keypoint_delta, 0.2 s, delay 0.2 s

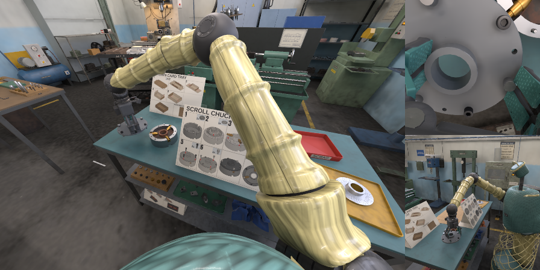R -382 442 599, 0 100 -1, 58 0 -82, 99. Base. Head -20 40. Camera 554, 0 64 76, 100 0 0

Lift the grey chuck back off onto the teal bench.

R458548497502496496491502511 B500500500
